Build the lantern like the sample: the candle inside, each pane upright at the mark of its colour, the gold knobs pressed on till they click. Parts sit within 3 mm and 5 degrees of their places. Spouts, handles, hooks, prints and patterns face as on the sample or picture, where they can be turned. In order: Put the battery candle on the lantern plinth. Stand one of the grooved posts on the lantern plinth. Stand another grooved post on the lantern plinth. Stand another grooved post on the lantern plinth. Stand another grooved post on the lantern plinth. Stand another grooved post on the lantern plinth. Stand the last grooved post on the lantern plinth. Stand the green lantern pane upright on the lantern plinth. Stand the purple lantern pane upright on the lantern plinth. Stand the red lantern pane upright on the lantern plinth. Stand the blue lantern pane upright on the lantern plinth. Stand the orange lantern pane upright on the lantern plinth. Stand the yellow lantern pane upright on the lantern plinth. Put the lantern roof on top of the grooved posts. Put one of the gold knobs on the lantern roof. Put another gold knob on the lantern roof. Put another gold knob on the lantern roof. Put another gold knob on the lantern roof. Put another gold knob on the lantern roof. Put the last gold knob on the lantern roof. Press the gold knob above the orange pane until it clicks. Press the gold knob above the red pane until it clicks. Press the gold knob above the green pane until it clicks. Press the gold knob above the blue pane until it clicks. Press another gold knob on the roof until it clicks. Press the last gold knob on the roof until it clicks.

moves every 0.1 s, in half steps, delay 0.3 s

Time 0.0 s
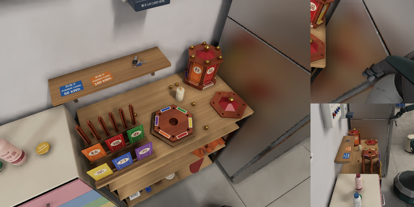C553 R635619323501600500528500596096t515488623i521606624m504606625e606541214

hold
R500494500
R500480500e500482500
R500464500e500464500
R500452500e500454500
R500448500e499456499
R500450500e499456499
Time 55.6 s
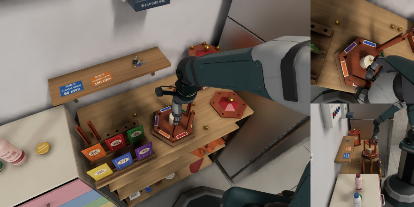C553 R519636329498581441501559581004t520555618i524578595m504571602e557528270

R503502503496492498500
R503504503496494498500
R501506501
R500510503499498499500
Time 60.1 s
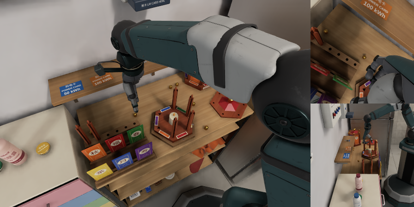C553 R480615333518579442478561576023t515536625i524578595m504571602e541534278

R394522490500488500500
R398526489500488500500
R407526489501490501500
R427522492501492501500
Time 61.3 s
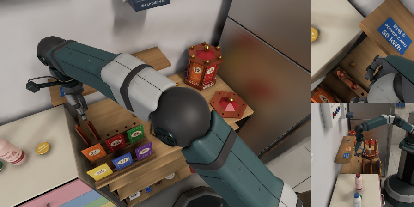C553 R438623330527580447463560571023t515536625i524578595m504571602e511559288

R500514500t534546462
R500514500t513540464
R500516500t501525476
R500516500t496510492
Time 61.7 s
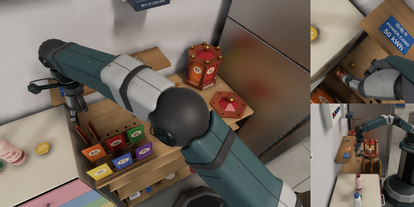C553 R438625330527580446464560571000t561562610i523567597m505569602e511559288

R500514500t496504498
hold
hold
hold
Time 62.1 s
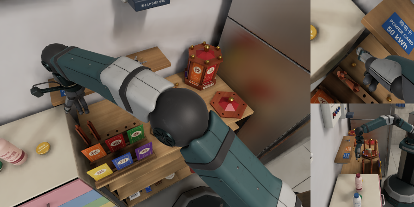C553 R438628330527580446464560571000t566594580i523567597m505569602e510560288

Rt507493502
Rt505485508
Rt510481509
Rt524463510
Rt528452506
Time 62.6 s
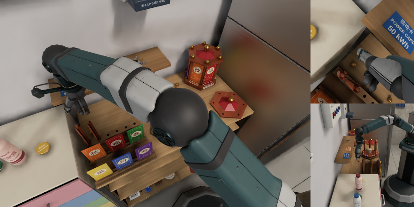C553 R438629330527580447464560571000t568592581i523567597m505569602e510560288

Rt518453506
Rt501457508
Rt492458507
Rt488459504
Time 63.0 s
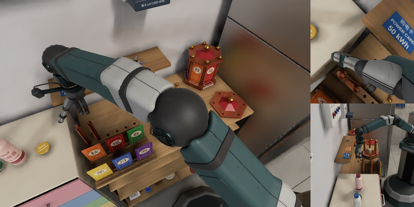C553 R438629330527580447463560571005t594548593i523567597m505569602e510560288

Rt486471504
Rt485483506
Rt481492509
Rt498499501
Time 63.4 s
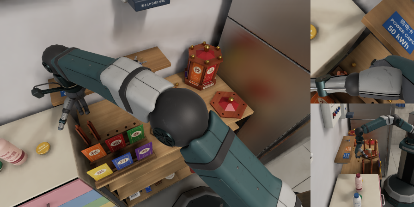C553 R438629330527580447463560571057t586496602i523567597m505569602e510560288

Rt486512509
Rt476526512
Rt474533514
Rt472529510
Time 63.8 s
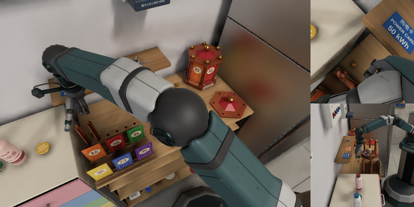C553 R438629330527580447464560571067t572486609i523567597m505569602e510560288

Rt471524504
Rt473517500
Rt484512498
hold
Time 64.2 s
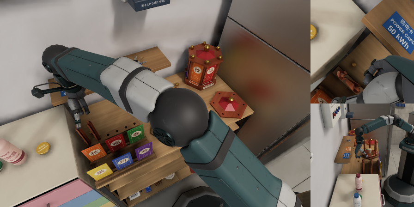C553 R438629330527580447464560571032t537521626i523567597m505569602e510560288

Rt498503499
hold
hold
R501520499
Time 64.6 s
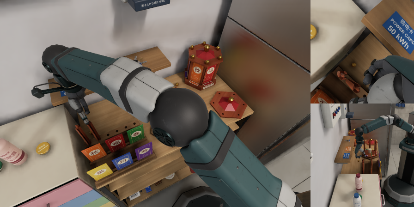C553 R438629330527580447464560571016t516536625i523567597m505569602e510560288

R504542499
R503554500
R500552500
R502544496
R503534494
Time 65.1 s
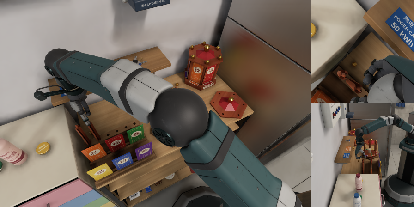C553 R438633330527580446464560571016t515537624i523567597m505569602e510560288

R502518496
hold
R500500500
hold
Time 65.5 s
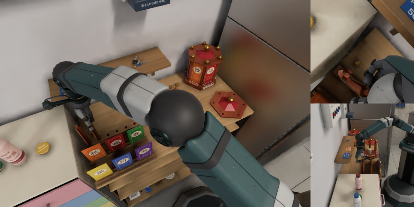C553 R439642329528580446464560571016t515537624i523567597m505569602e509562289

Rt501510497
Rt502514495
Rt502514495
Rt502513495
Rt502513494
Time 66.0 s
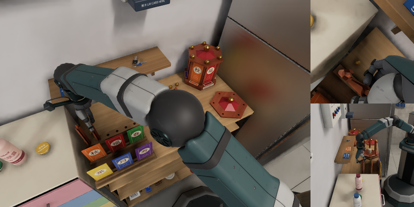C553 R439643329527580447464560571011t516542623i523567597m505569602e509562289

Rt502513494
Rt502513494
hold
hold
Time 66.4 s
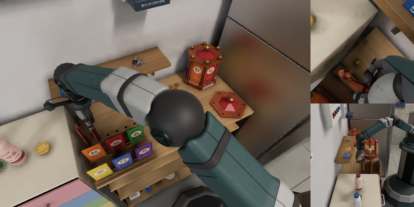C553 R439643329527580447463560571006t517548621i523569596m505569602e509562289

hold
R500482500
R503462500
R508456506500502500500
R519462515500504500500
R542464529500510500500
R562458543500514500500
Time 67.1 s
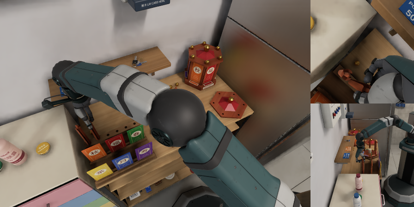C553 R439639329527580447464560571006t517548621i523570596m505569602e510560288

R582456552501518501500
R590462555501522501500
R599472555501524501500
R605486552501524501500
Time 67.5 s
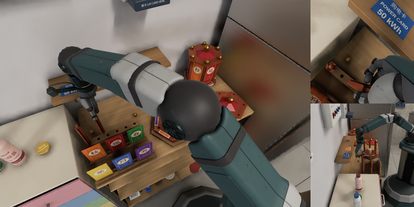C553 R447631334524580445468560574006t517548621i523570597m505569602e516555289

R606500548501522501500
R606512545501522501500
R606522543501524501500
R606530540501524501500
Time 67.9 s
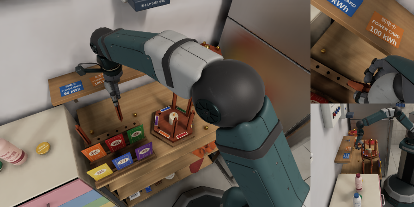C553 R467625346513581443480558579006t517548621i523570597m505569602e528546290

R604534537501524501500
R597534532501522501500
R576530525501518501500
R553524518501512501500
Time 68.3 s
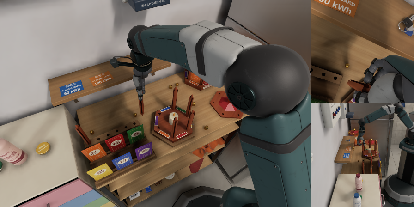C553 R488629354502582443493557582006t517548621i523570597m505569602e539541291

R528514509500506500500
hold
hold
hold
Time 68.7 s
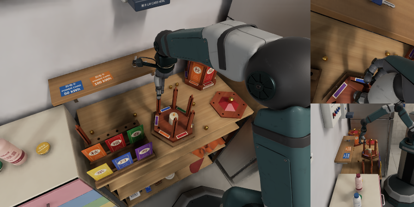C553 R504636360494583444504556583006t517548621i523570597m505569602e545540292

R499502499
R499506499
R497510497500498500500
R497510497
R499512499
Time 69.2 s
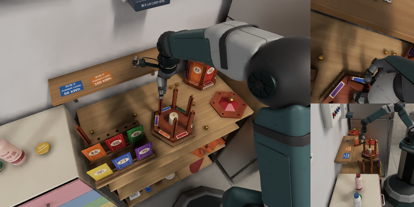C553 R505636360494582444505556582006t517548621i523570597m505569602e546540293

R500512500
R500512500
R500512500
R500512500
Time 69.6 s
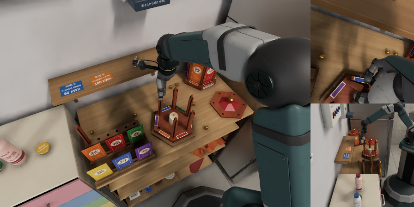C553 R505639360494582444504557582006t517548621i523570597m505569602e545540293

R500510500
R500506500
hold
hold
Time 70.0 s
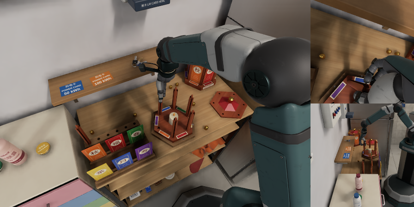C553 R505641360494582444504557582006t517548621i523570597m505569602e545541294

Rt500500501i500499500
Rt498485505
Rt499483505
Rt499485504
Rt499494501i500501500
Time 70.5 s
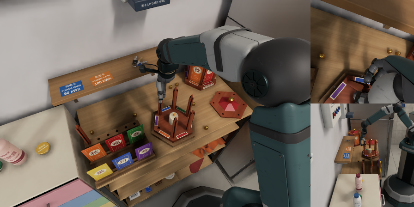C553 R505642360494582444504557582008t517547622i523570597m505569602e545541294

Rt499502499
hold
Rt500504499
Rt500503499
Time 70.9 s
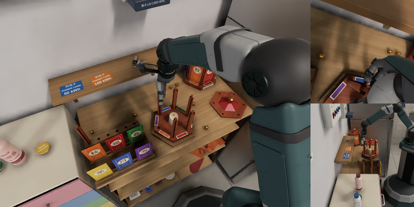C553 R505642360494582444504556582023t515531626i523569597m505569602e545541294

hold
hold
R500498503
R500494506
R498476504
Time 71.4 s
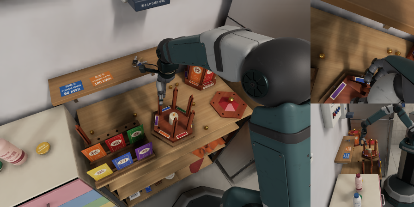C553 R505642360494582444504556582018t515536624i523570597m505569602e545541294

R499456501
R500444500
R499448499
R490454498500498500500
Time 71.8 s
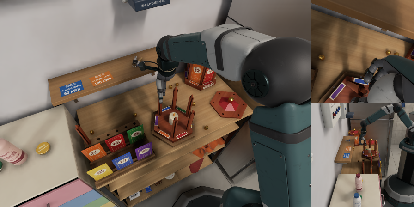C553 R505639361494582444504556582017t515537624i523570597m505569602e545541294

R476460492500496500500
R451462480500490500500
R429462465499484499500
R414468452499478499500
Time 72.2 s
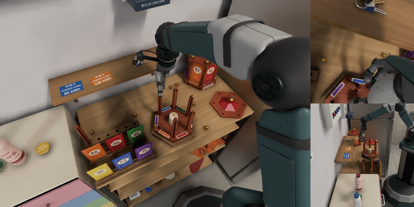C553 R504628360495583444503556583017t515537624i523570597m505569602e546539291

R408478446499478499500
R405490444499478499500
R404498442497478497500
R403504444497478497500
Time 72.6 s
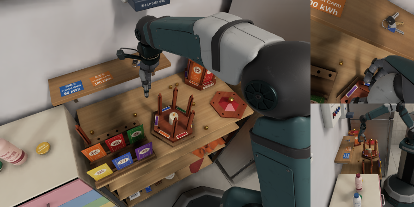C553 R489621353502582443493557582017t515537624i523570597m505569602e542538288

R402508446499478499500
R401512448499480499500
R401514451499482499500
R401518453499482499500
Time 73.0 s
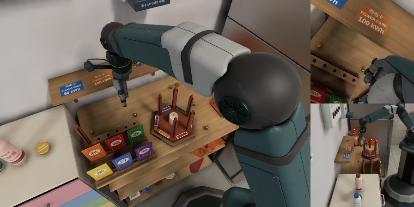C553 R469621341512581443481559579017t515537624i523570597m505569602e533541286

R401520456499482499500
R402522460499484499500
R408522466500486500500
R427520475500490500500
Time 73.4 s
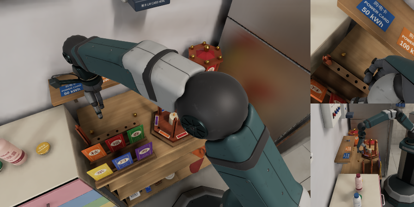C553 R449624331521580444471560575017t515537624i523570597m505569602e521549286

R451516486500494500500
R475510494
hold
hold
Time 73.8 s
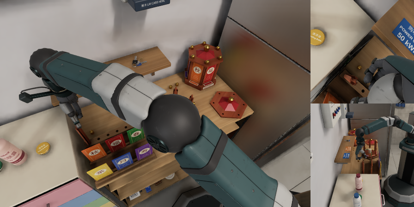C553 R432628325527580446465561571017t515537624i523570597m505569602e507562287

hold
R501518501
R501538501
R500552500
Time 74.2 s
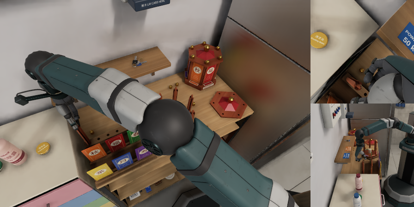C553 R430629324527580446464560571017t515537624i523570597m505569602e505566287

R500552500
R500544497
R503532494
R503518494
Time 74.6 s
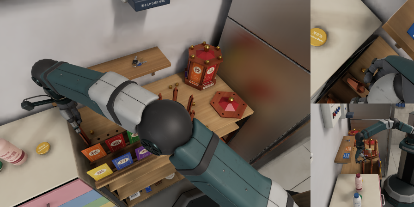C553 R430637324527580446464560571017t515537624i523570597m505569602e505566287

R501506499
hold
hold
Rt502510497
